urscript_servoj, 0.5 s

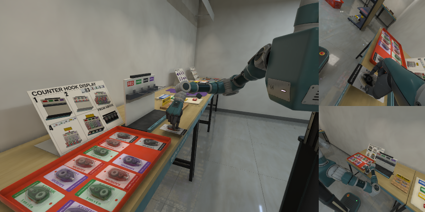R joints 19 59 -29 108 84 -65 -48, 446 -207 52, 4 -3 -100, 30 95 -2, 21, tips 16 22 124, 16 72 125, 6 43 65, -10 40 58, -22 41 52. Torso joints 713. Base. Camera 400 585 400, 16 -94 -28, -98 -18 2
servoj([0.3308, 1.0263, -0.5096, 1.8934, 1.4587, -1.1371, -0.8313])
rq_move(198)
set_thumb([0.016, 0.022, 0.124])
set_index([0.016, 0.072, 0.125])
set_middle([0.006, 0.043, 0.065])
set_ring([-0.010, 0.040, 0.058])
set_little([-0.022, 0.041, 0.052])
set_torso([0.713])
set_base([0.000, 0.000, 0.0000])

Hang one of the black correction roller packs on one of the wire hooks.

servoj([0.1696, 1.0593, -0.4692, 2.2277, 0.6734, -1.1046, -0.1814])
rq_move(238)
set_thumb([0.017, 0.041, 0.120])
set_index([0.018, 0.052, 0.120])
set_middle([0.006, 0.044, 0.063])
set_ring([-0.010, 0.043, 0.056])
set_little([-0.022, 0.042, 0.051])
set_torso([0.712])
set_base([0.000, 0.000, -0.0001])
